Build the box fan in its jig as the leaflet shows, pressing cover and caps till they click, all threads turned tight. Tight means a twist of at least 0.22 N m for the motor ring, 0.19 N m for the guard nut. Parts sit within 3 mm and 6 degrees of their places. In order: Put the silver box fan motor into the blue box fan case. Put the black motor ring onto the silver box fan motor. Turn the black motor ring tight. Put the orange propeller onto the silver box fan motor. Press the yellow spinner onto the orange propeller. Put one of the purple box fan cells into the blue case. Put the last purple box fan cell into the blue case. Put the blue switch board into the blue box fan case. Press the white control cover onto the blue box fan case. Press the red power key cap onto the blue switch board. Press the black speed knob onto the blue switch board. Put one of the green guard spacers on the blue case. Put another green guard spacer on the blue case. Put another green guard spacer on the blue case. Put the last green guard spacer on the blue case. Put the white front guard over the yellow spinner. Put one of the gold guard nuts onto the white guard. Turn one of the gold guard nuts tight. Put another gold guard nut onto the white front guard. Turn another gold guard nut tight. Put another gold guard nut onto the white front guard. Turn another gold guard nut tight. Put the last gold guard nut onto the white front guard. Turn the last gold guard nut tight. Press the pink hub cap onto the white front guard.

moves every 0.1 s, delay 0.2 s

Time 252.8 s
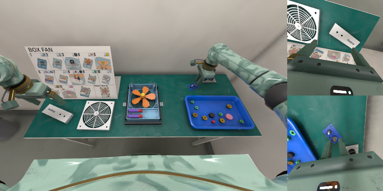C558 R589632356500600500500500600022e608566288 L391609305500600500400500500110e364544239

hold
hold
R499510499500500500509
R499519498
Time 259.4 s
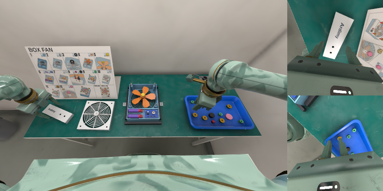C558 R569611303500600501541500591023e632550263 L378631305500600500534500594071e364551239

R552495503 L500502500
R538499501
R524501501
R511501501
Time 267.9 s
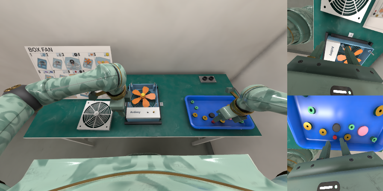C558 R597631293500600500596500527030e639544243 L471612301501600501499499600065e397570284

L436496501e455485457
R500500500 L436496502499500501500e460482455
L436495502e466479455
L441495502
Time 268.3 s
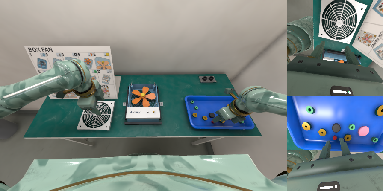C558 R597631293500600500596500527030e639544243 L443610302501600500499500600065e378564265

L447497501
L460499501
L475501501
L487502501
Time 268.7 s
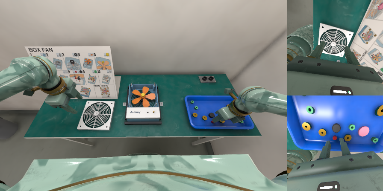C558 R597631293500600500596500528030e639544243 L419609303501600500499500600065e368555250

hold
hold
L501499499
R500501500
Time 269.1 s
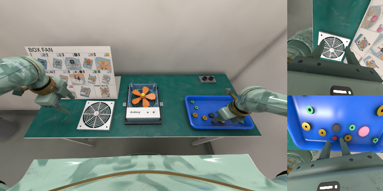C558 R597631293500600500596500528030e639544243 L414610303500600500499500600065e367554248

R499510500
R499519499 L500500500
R499520499
R499517500
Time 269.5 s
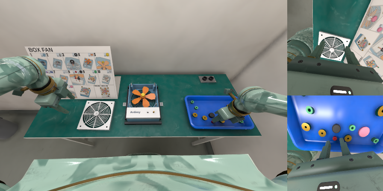C558 R597634293500600500596500527030e638546245 L414609303500600500499500600065e367554248

R500510500
hold
hold
hold
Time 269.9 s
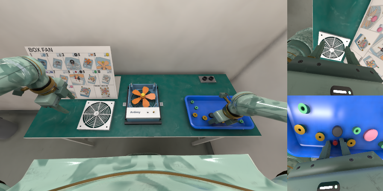C558 R597641293500600500596500527030e638549246 L414609303500600500499500600065e367554248

hold
R500499500500500500470
hold
hold
R500500499
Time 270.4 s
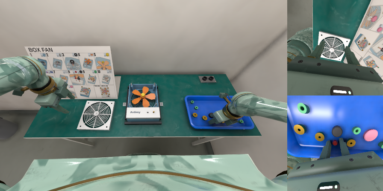C558 R597640293500600500596500527015e638548246 L414609303500600500499500600065e367554248

R496494500
R487482501
R473476502
R456480503
